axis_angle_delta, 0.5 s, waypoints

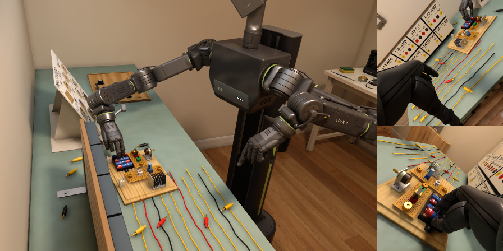R 589 -59 42, -6 15 -99, 18 97 14, 9, tips 13 30 104, 20 51 105, 5 51 105, -9 36 47, -18 35 43. L 379 361 181, 0 0 -100, -91 42 0, 60, tips 13 11 103, 13 -88 104, 5 -36 62, -9 -33 56, -18 -33 51. Base. Camera 1000 785 679, -57 -67 -48, -78 62 8

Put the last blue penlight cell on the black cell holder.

right position: -0.2 0.1 0.8; rotation: -0.93 -0.37 -0.02 1.3; gripper: 1.3; thumb: 0.0 -0.2 0.1; index: 0.0 0.2 0.0; middle: 0.0 0.3 0.0; ring: 0.0 0.0 0.0; little: 0.0 0.0 0.0
left position: 0.0 0.0 0.0; rotation: -0.33 -0.94 0.06 0.1; gripper: 6.0; thumb: 0.1 -0.1 0.0; index: 0.0 -0.1 0.0; middle: 0.0 0.0 0.1; ring: 0.0 0.0 0.0; little: 0.0 0.0 0.0
base: 0.0 0.0 0.0
